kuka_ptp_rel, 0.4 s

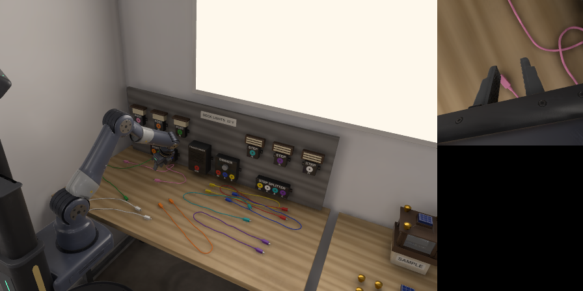R joints 11 49 70 31 65 -106, 604 -3 76, 9 46 -88, 98 -18 1, 32. Torso joints 425. Base. Camera -563 -925 1037, 78 38 -49, 46 -89 4

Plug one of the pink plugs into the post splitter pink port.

PTP_REL {A1 2.05, A2 4.13, A3 -5.57, A4 -5.52, A5 10.66, A6 -17.64}
GRIP(35.1)
